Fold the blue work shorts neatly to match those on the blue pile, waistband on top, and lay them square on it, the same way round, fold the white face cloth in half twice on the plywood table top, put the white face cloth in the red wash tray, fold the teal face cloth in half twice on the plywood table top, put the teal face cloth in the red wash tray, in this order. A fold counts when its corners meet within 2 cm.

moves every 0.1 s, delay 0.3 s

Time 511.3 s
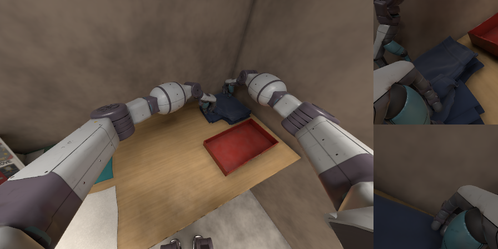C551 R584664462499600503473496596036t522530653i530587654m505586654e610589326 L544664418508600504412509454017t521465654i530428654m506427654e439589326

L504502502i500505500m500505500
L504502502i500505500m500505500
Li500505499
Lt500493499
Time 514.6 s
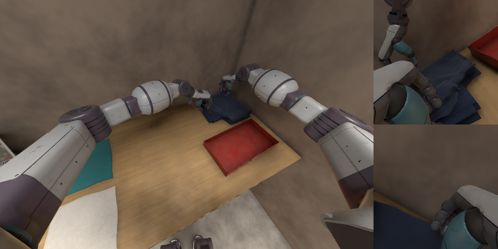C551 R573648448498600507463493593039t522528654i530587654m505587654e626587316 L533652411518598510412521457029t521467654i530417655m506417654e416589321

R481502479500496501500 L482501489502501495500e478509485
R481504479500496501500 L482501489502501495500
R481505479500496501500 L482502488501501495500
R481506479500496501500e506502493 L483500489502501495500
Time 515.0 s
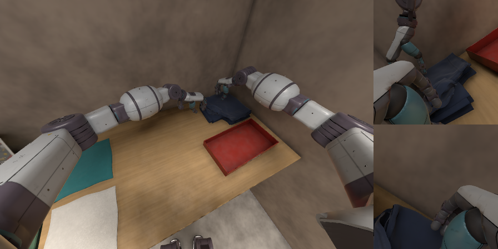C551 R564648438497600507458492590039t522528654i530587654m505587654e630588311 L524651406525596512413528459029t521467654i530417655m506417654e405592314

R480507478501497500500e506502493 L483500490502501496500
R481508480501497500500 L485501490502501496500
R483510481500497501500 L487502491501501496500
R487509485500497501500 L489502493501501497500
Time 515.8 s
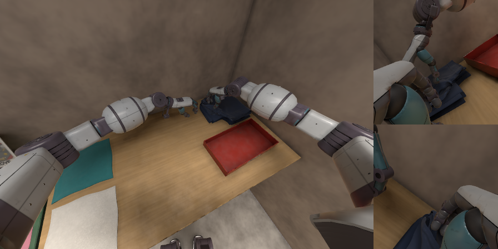C551 R548653422495599509449489585039t522528654i530587654m505587654e635592305 L511652398537591517416541463029t521467654i530417655m506417654e390601301

hold
hold
Rt500498500i500504501m500498499
Rt500488502i498515503m501485490
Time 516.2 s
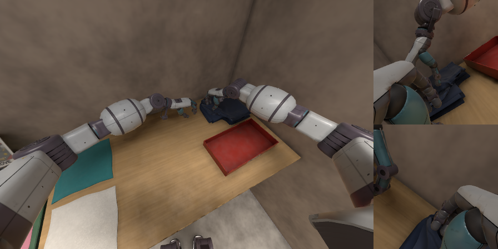C551 R546654420495599509448489585039t522528654i530587654m505587654e634593305 L510652397539591517417543464029t521467654i530417655m506417654e389602299

Rt500474502i495530502m502474470
Rt500469500i493531499m502471450
Rt500471496i496525495m500485458
Rt500482496i495516495m501493471
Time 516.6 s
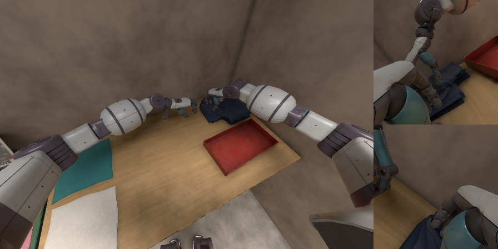C551 R546654420495599509448489585046t521521655i529598657m507577648e634593305 L510652397539591517417543464029t521467654i530417655m506417654e389602299

Ri497508497
Rm501499494
hold
Rt500506501i499498500
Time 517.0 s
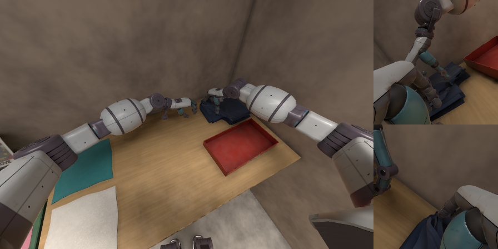C551 R546654420495599509448489585082t521488652i523625654m508555597e634593305 L510652397539591517417543464029t521467654i530417655m506417654e389602299

R500502499499498500500t500509502i500495501
R499504498498497499500t500512501i500493500
R499505498498497499500t500511500i500494499
R498505499498497499500t500511500i500494499
R498506499498497499500t500510500i500494499
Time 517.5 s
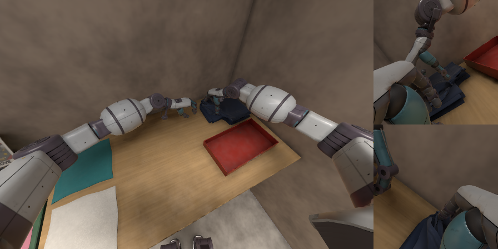C551 R546654420495599509447490584075t522492653i521620656m509554593e634593305 L510652397539591517417543464029t521467654i530417655m506417654e389602299

R498506498498497499500t500510500i500492500
R499505498498497499500t500511500i500490500
R498504498498497499500t500510500i500489500
R499503499498498499500t500510500i500489500
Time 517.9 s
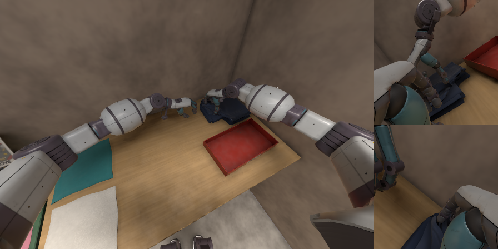C551 R546657419496600506444493582057t522505653i522612655m509554593e633593306 L510652397539591517417542464029t521467654i530417655m506417654e389602299

Rt500509500i500490500
R500500500t500509500i501490500
Rt500508500i500495500
Rt500502500i501495500
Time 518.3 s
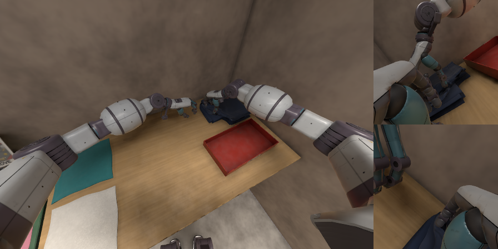C551 R545659418497600502440496580038t522518653i522598655m509554593e632593307 L510652397539591517417542464029t521467654i530417655m506417654e389602299

Rt500503500i500497500
Rt500505499i501492499m500500499
Rt500501500i500499500
Rt499500500
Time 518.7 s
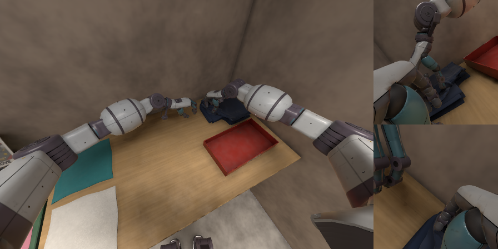C551 R545659418498600502440497580024t521527653i522590655m509554593e632593308 L510652397539591517417543464029t521467654i530417655m506417654e389602299

Rt500499500
Rm500500501
hold
hold
hold
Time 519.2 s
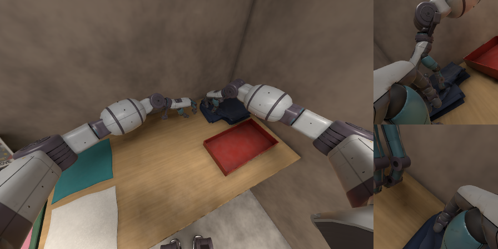C551 R545659418498600502440497580021t521529653i523587655m509554593e632593308 L510652397539591517417543464029t521467654i530417655m506417654e389602299

R500503500
R500505500
R500506500
R500505501
R500506500
R500506500
